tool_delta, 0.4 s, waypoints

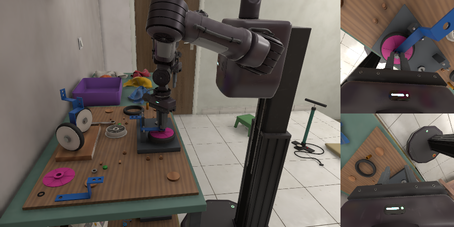R 5 347 1174, 0 100 0, 90 0 -45, 41. L -25 428 862, 0 100 0, -72 0 70, 16. Base. Camera 531, 1 40 92, 100 -2 0

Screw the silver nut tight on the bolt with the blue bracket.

R499501500500499500500 L501500500501501597484 B500500500
